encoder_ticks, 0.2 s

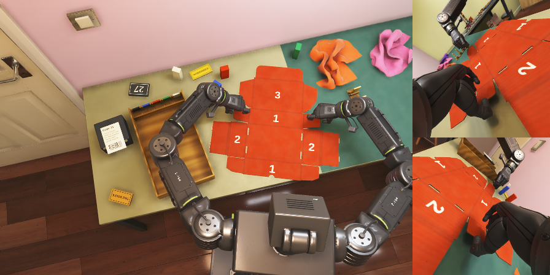R joints 67 44 -77 75 115 -62 -69, 557 -167 42, 1 10 -99, 7 99 10, 22, tips 14 15 91, 13 64 91, 5 37 62, -8 34 56, -18 33 50. L joints 74 40 -87 70 123 -60 -75, 565 151 40, 0 -11 -99, -1 99 -11, 23, tips 13 -15 90, 13 -64 91, 5 -37 62, -8 -34 55, -18 -33 50. Torso joints 638. Base. Camera 0 159 1448, 30 7 -95, 10 -99 -5
2814,2546,1175,2899,3354,1340,1267,22,14,15,91,13,64,91,5,37,62,-8,34,56,-18,33,50,2888,2506,1056,2847,3447,1360,1200,23,13,-15,90,13,-64,91,5,-37,62,-8,-34,55,-18,-33,50,638,0,0,2048

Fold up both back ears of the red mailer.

2746,2531,1211,2833,3406,1351,1159,22,14,16,90,13,64,91,5,37,62,-8,34,56,-18,33,50,2815,2489,1100,2776,3500,1357,1095,23,13,-15,90,13,-64,91,5,-37,62,-8,-34,55,-18,-33,50,638,0,0,2048
